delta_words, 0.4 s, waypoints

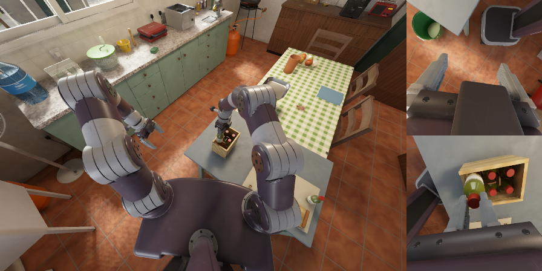R 113 704 468, 1 100 -1, 60 0 80, 23. L -253 647 378, 39 92 -9, -24 0 -97, 94. Base. Camera 953, 0 85 53, 100 0 0

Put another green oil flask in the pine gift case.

R down 74 near 1 tipaway 0 close 23 L right 0 tipaway 0 B500500500
